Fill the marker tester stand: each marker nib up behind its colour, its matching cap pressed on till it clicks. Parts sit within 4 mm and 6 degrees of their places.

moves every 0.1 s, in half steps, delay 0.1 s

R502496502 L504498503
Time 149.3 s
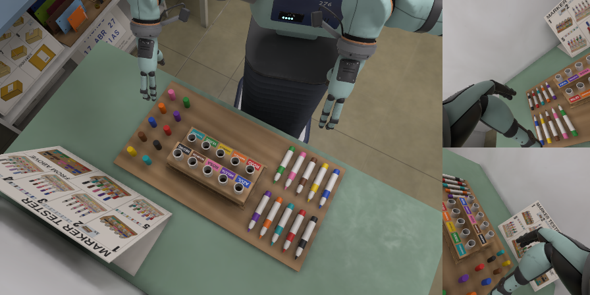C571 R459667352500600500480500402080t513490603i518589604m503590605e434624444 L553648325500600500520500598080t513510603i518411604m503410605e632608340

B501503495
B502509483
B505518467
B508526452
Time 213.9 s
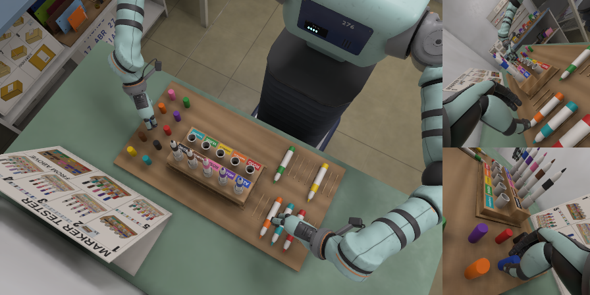C571 R445719349500600500525500403013t513525604i518550605m503552605e450652440 L538703269485599509585517450027t512481605i517441605m503441605e623673290

R538442500m500497499
R554432488498502500500i499497499
R566430478500504500500t500507499i499497499m500497499
R572434464t500508498i499496499m500496499
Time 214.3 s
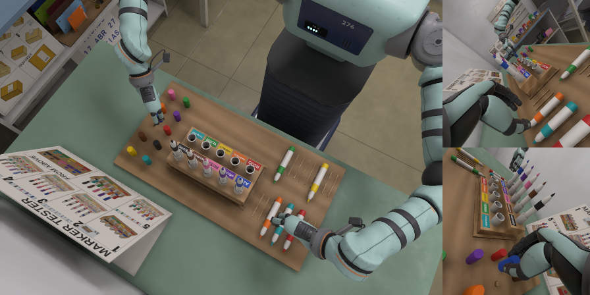C571 R454706348500600499524500403013t513525605i518549605m503551605e451647442 L538703269485599509585517450027t512481605i517441605m503441605e623673291

R572438454500502500500i500496499
R570442448
R571444446498504498500
R571446444
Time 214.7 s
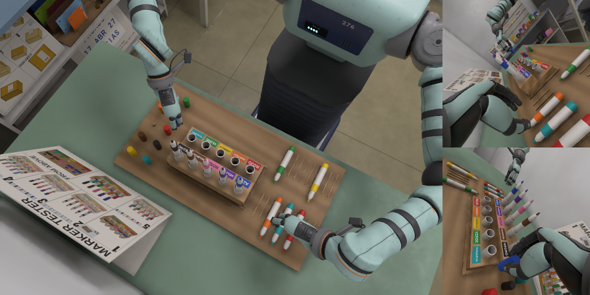C571 R470694337500600500522500403012t513526605i518549606m503551606e450644433 L538703268485599509585517450027t512481605i517441605m503441605e623673290

R569448442500502500500e506482418
R568450437500504500500
R568450435
R566454435498502500500
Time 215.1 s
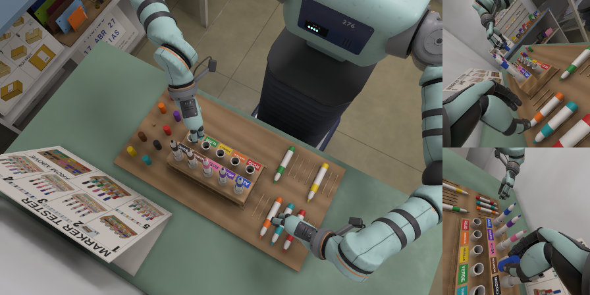C571 R485683324500600500519500402012t513526605i518549605m503551606e451640417 L538703269485599509585517450027t512481605i517441605m503441605e623673291

R565456433498504500500
R565458431 L502496502
R565462431498502500500
R559468430498504500500t499507498m501495498
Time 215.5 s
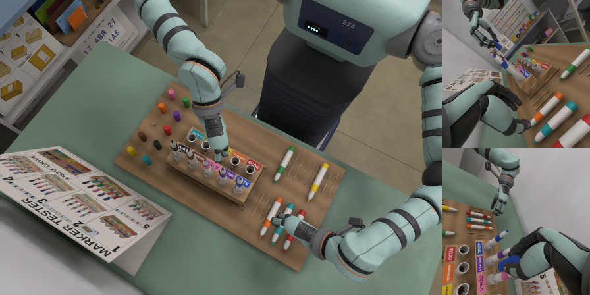C571 R499674308500600500518500402012t513525605i518549605m503551606e458636398 L538703268485599509585517450027t512481605i517441605m503441605e623673291

R552476433
R538486447498502502500
R523492467
R508496485
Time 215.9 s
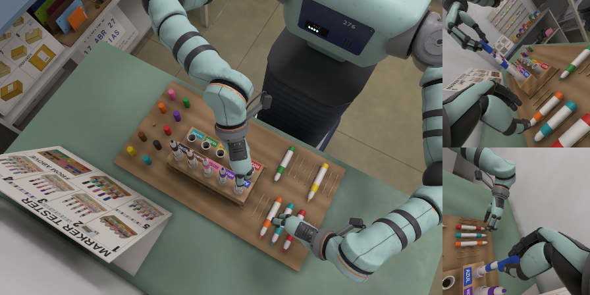C571 R509670295500600500515500401012t513525605i518549605m504551606e468633383 L538703268485598509585517450027t512481605i517441605m503441605e623673291

R500498498
hold
hold
hold
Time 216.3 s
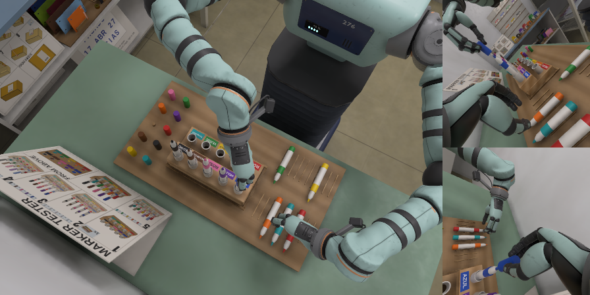C571 R510670293500600500515500401012t513525605i518549605m504551606e469633380 L538703268485599509585517450027t512481605i517441605m503441605e623673291

hold
R499496504
R499496506
hold
R499498504
hold
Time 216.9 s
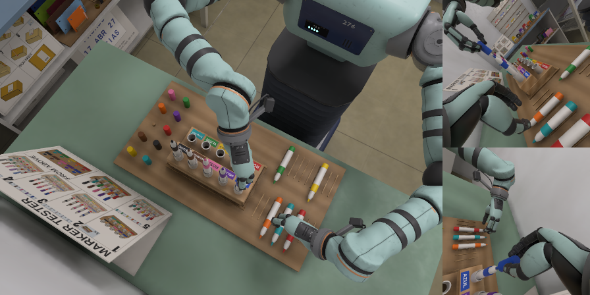C571 R510670294500600499515500401012t513525605i518549605m504551606e469633381 L538703268485598509585517450027t512481605i517441605m503441605e623673291

hold
R501502504495500503500
R501506504493500507500
R501512504
R501516504
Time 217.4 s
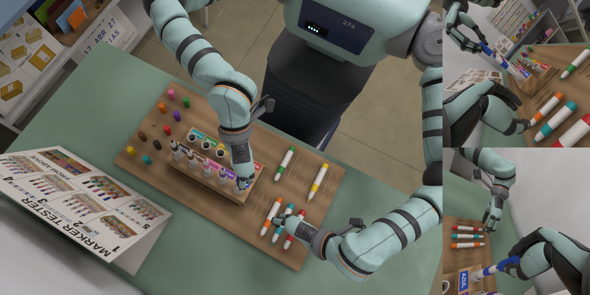C571 R510671294497600497515497401012t513525605i518549605m504551606e468634381 L538703268485598509585517450027t512481605i517441605m503441605e623673291

R502524502
R502532502
R500530502
R499520504498500500500
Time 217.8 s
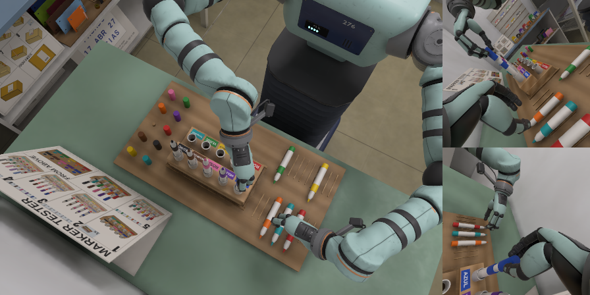C571 R510677294497600497515497401012t513525605i518549605m504551606e468637381 L538703268485598509585517450027t512481605i517441605m503441605e623673291

R501510504
hold
hold
Rt501508498i500497499
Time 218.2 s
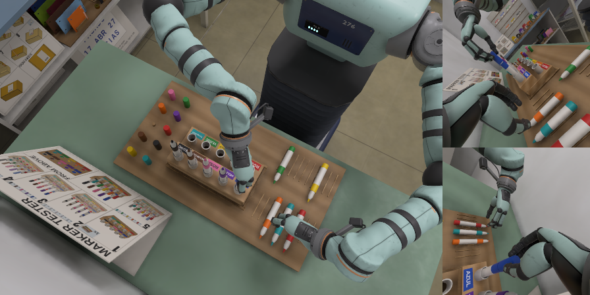C571 R510680294497600496515496401012t513525605i518549605m504551606e467639381 L538703268485598509585517450027t512481605i517441605m503441605e623673291

Rt501506499i500498499m500496498
R500498502t500502500i500499500m500499500
Rt499500500i500501500m500501500
R499498504t499499500i500501500m500502500
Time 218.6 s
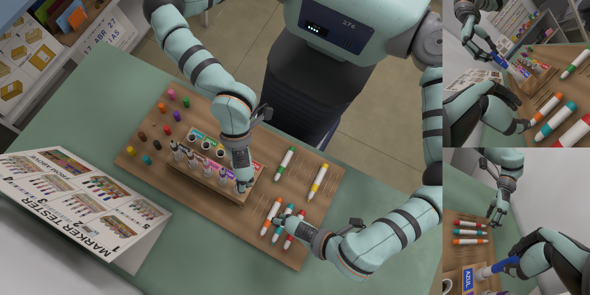C571 R510680294497600496515496401013t513524605i518549606m503551606e467639381 L538703268485598509585517450027t512481605i517441605m503441605e623673291

Rt500498500i500502500m500502500
R501490504t500497500i500503500m500503500
R501480506t500495500i500507500m500506500
R497468520500498500500t500494500i500509500m500507500
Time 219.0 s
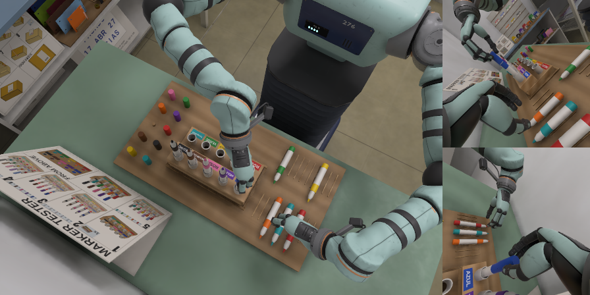C571 R510679294497600496515496401018t513522605i518552605m503554606e467639381 L538703268485598509585517450027t512481605i517441605m503441605e623673291

R492464539t500497500
R480478564502496500500
R467494582502494498500
R453512586502494498500
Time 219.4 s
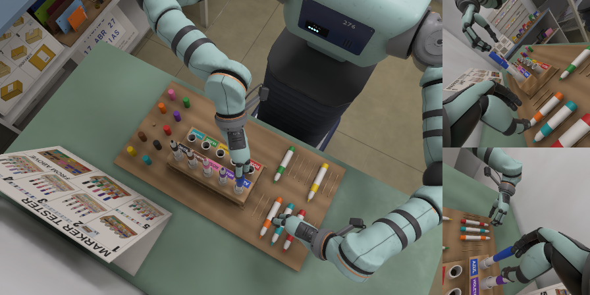C571 R507674304497600496518497402029t512518605i518560606m503560606e463635388 L538703268485598509585517450027t512481605i517441605m503441605e623673291

R443528584502492498500e459514587
R440536580504492499500
R438540578504494499500
R436542575502494498500
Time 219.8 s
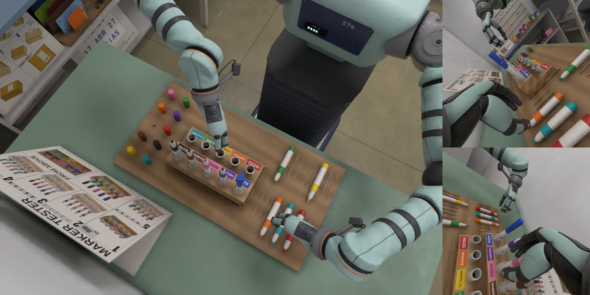C571 R494681322498600497523497403030t512518605i518560606m503561606e454638408 L538703268485599509585517450027t512481605i517441605m503441605e623673291

R436546573502492498500
R437550569504492499500
R437552567504494501500
R440556566502494500500
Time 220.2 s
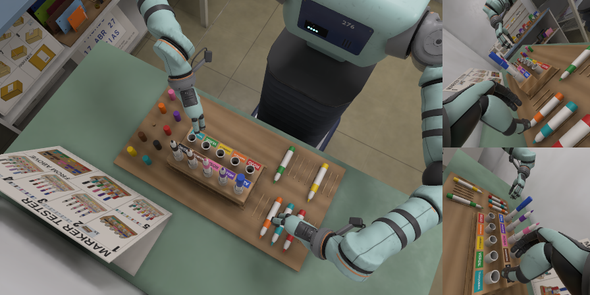C571 R480692337499600498528498404030t512518605i518560606m503561606e450642428 L538703269485599509585517450027t512481605i517441605m503441605e623673291

R442560562502492498500
R447562557502494498500
R454560552502494500500
R466546537
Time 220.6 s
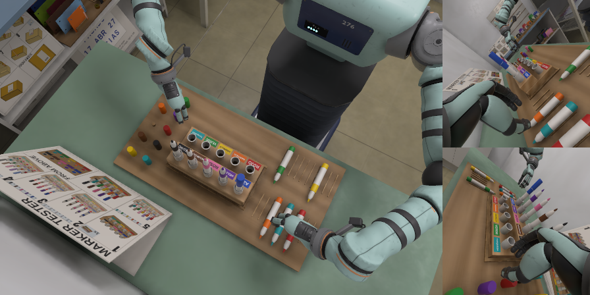C571 R467706350500600499533499406030t512518605i518560606m503561606e451644442 L538703269485599509585517450027t512481605i517441605m503441605e623673291

R480530523502498500500
R492512511
hold
hold
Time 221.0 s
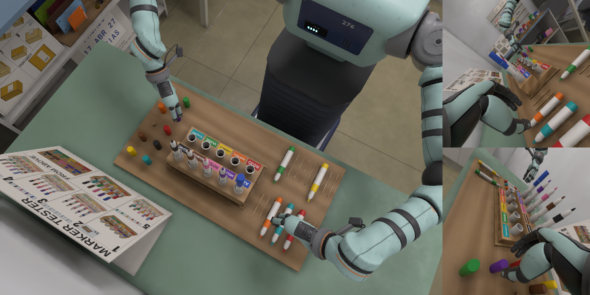C571 R463712354500600500534500406030t512518605i518560606m503561606e452646445 L538703269485599509585517450027t512481605i517441605m503441605e623673291

R504498501
hold
hold
R502506500
R502518500
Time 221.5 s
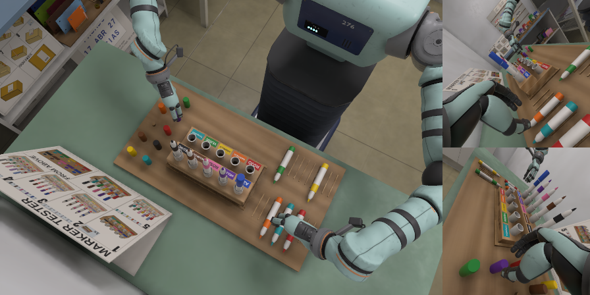C571 R463712354500600500534500406030t512518605i518560606m503561606e452646445 L538703269485599509585517450027t512481605i517441605m503441605e623673291

R502526502
R502530502
R504524501
R504516501
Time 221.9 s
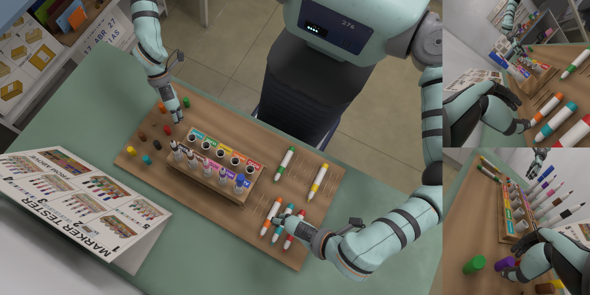C571 R463718354500600500534500406030t512518605i518560606m503561606e451649444 L538703269485599509585517450027t512481605i517441605m503441605e623673291

hold
hold
hold
hold
hold
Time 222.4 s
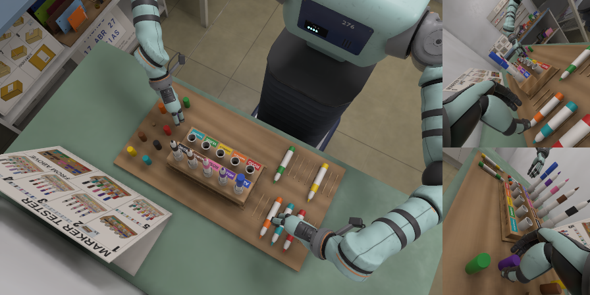C571 R464720354500600500534500406030t512518605i518560606m503561606e451650444 L538703269485599509585517450027t512481605i517441605m503441605e623673291

R502496498
hold
hold
R502498502500498500500
hold
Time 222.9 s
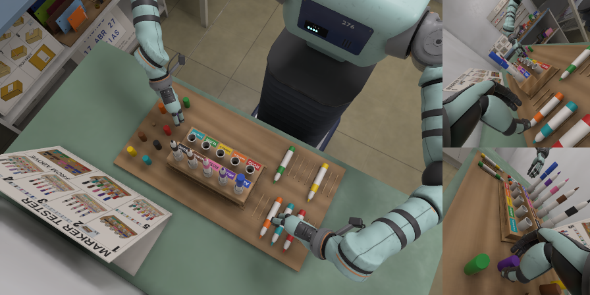C571 R464720354500600500535500406030t512518605i518560606m503561606e451650443 L538703269485599509585517450027t512481605i517441605m503441605e623673291

Rt500507500i500496500m500496500
Rt500509500i500494500m500494500
Rt500508499m500494499
Rt500507499i500494499m500493499
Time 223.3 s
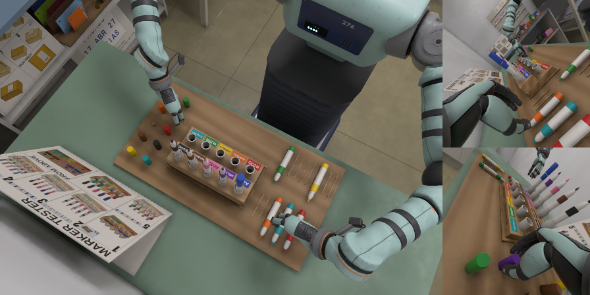C571 R464720354500600500535500406019t512524605i518556606m503556606e451650443 L538703269485599509585517450027t512481605i517441605m503441605e623673291

Rt500506500i500494500m500494500
Rt500500499i500496500m500499500
Rt500504498i499498499
R502496500t501508497i499498498m500499498
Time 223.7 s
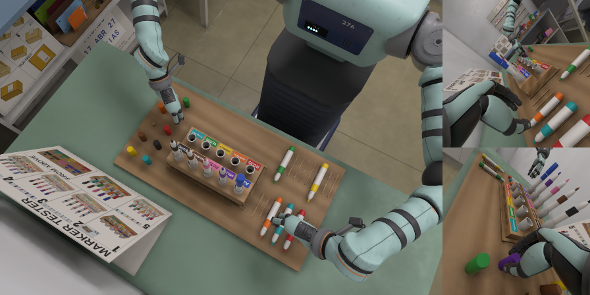C571 R464720354500600500535500406014t512525605i518552606m503553606e451650443 L538703269485599509585517450027t512481605i517441605m503441605e623673291

R502494500t501507498
R504486501i500498499
R506474499500502500500t500505499i500497500
R512452488500504500500e500480490
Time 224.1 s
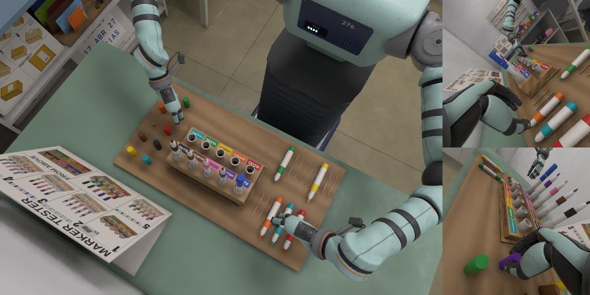C571 R464719354500600500535500406014t513527604i518553605m503554605e451650444 L538703269485599509585517450027t512481605i517441605m503441605e623673291

R520432475500504500500
R530422460500506500500
R538418449500506500500
R543422442500506500500
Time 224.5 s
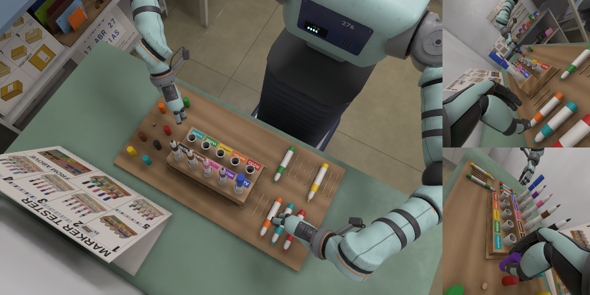C571 R469704347500600500531500405014t513527604i518553606m503554605e451645441 L538703269485599509585517450027t512481605i517441605m503441605e623673290

R548424436500508500500
R549428432500508500500
R549432430498508500500
R551434429498508500500
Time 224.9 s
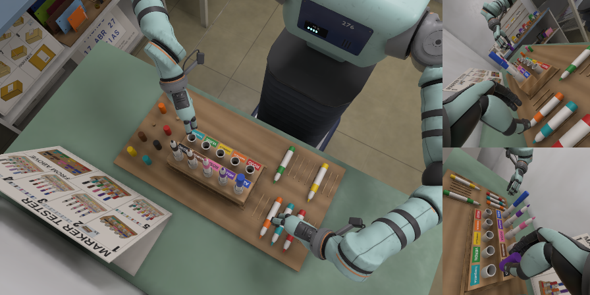C571 R479688332500600501526501403014t513527604i518553606m503554605e450642427 L538703268485599509585517450027t512481605i517441605m503441605e623673290

R551438427500508502500
R552442425500508502500t500506499i500496499m500497500e526470407
R554448423498506500500t500507498
R552458421498506500500
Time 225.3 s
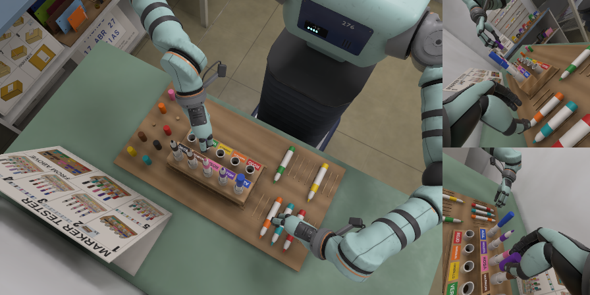C571 R490676315500600501520501402013t513527604i518553606m503553605e454637408 L538703268485599509585517450027t512481605i517441605m503441605e623673290

R546470424498508500500
R533480442
R521488465498504502500
R508496485
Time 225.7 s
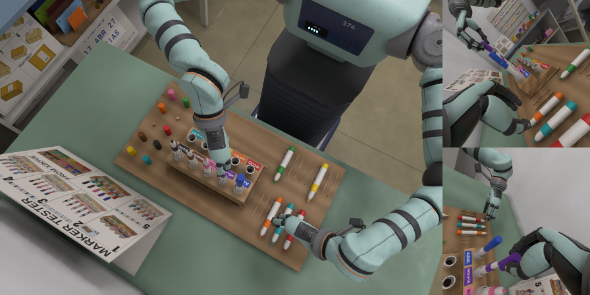C571 R499670301500600501516501401013t513527604i518553606m503554606e462633391 L538703268485598509585517450027t512481605i517441605m503441605e623673291

Rt500505499
R499498504t500504499i500497499
R499496504498500500500
R499498504496500499500
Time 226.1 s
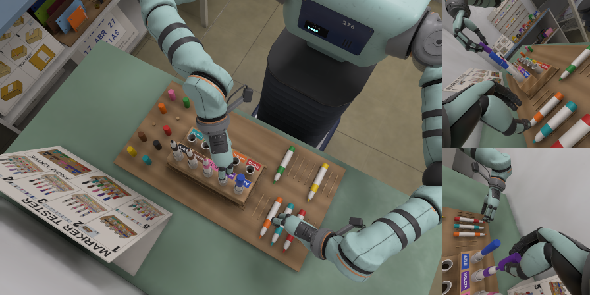C571 R499670299500600500515500401013t513527604i518553605m503553606e464633389 L538703268485599509585517450027t512481605i517441605m503441605e623673291

R499506508484500498500
R498512514474500496500
R498514512480500497500
R499518506
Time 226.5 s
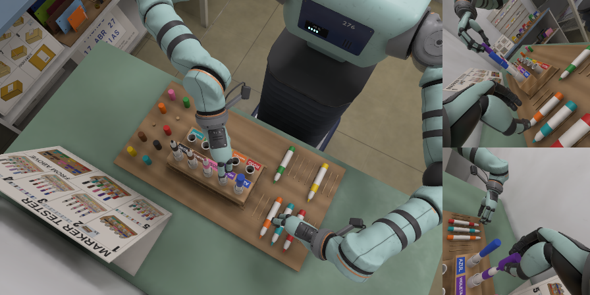C571 R499672300501599488515488402013t512527604i518552605m503553606e460636393 L538703268485598509585517450027t512481605i517441605m503441605e623673291

R502528502
R504532501
R502528502
R499520504
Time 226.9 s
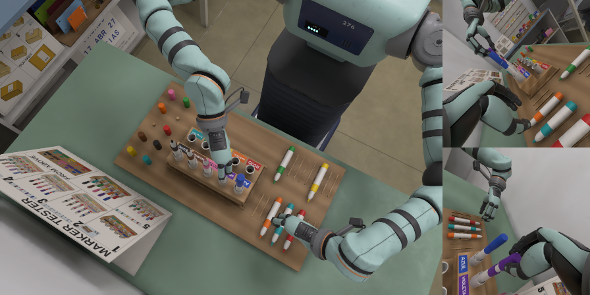C571 R499679300502599487515487402013t512527604i518552605m503553606e459640394 L538703268485598509585517450027t512481605i517441605m503441605e623673291

R499510504
hold
hold
hold
R502498502t500502499i500499499m500499499
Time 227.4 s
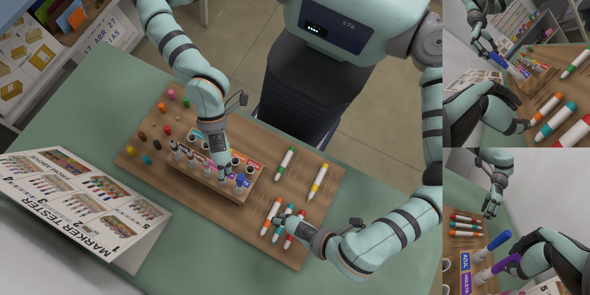C571 R499681301502599487515487402013t512527604i518552605m503553606e458641394 L538703268485599509585517450027t512481605i517441605m503441605e623673291

Rt500499500i500499500m500499500
Ri500501500m500501500
Rt500499500i500502500m500502500
R500490502t500498500i500503500m500503500
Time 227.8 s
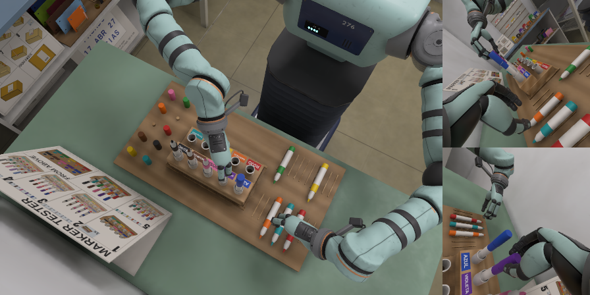C571 R499681301502599487515487402016t512525605i518553605m503554606e458641394 L538703268485598509585517450027t512481605i517441605m503441605e623673291

R499480504t500497500i500503500m500503500
R494470515502498500500t500494500i500506500m500506500
R485466530502496500500
R474476553502494500500
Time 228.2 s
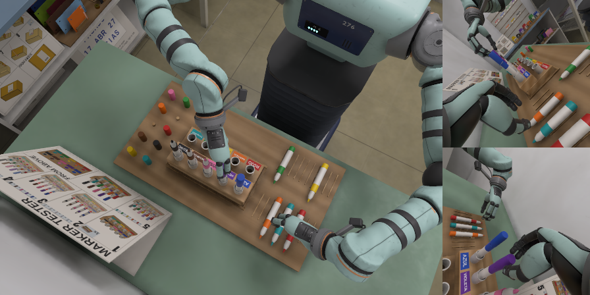C571 R498677302502599487516487402025t512521605i518558605m503559606e458639395 L538703268485598509585517450027t512481605i517441605m503441605e623673291

R463492571504492503500
R458508581504490503500i499501500
R455522584504490501500
R455530584506492499500
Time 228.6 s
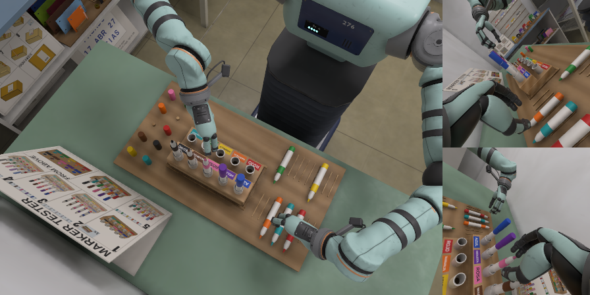C571 R490677318501599489522489403029t512519604i518561605m503561606e453638410 L538703268485598509585517450027t512481605i517441605m503441605e623673291

R455532582506492501500
R455534582506490501500
R457538583506490501500
R458540581506490501500
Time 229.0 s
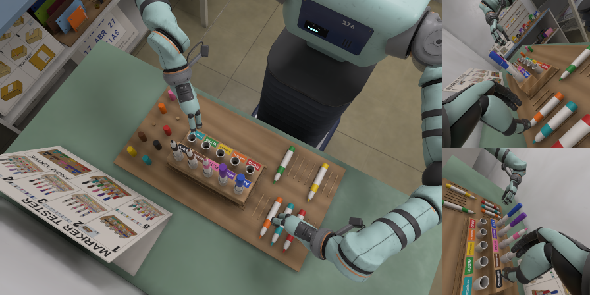C571 R479684336501600492528492404029t512519604i517561605m503561606e451640429 L538703268485598509585517450027t512481605i517441605m503441605e623673291

R458540579506490501500
R458544579506490501500
R458546579504492501500
R460548575504492501500
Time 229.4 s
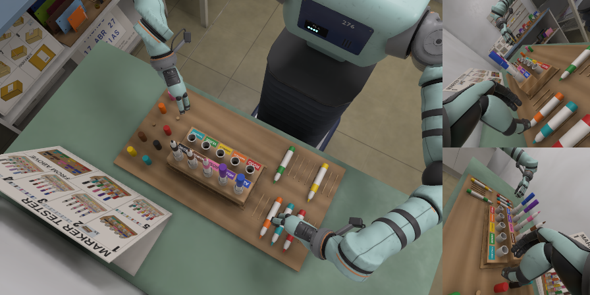C571 R470694353501600495535495407029t512519604i517561605m503561606e453640446 L538703269485599509585517450027t512481605i517441605m503441605e623673291

R463550573506490501500
R466554568506490501500
R469554558504492501500
R478542541504494503500
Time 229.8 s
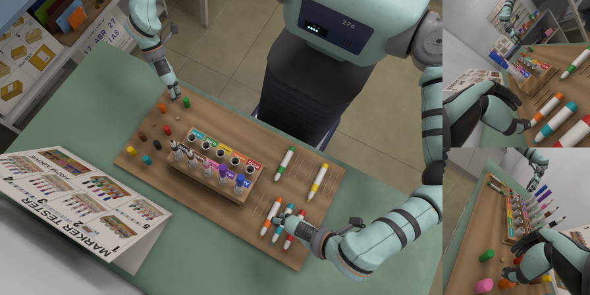C571 R461706368501600498542498409029t512519604i517561605m503561606e457637457 L538703269485599509585517450027t512481605i517441605m503441605e623673291

R488526527
R496510514502498500500
hold
R502498500
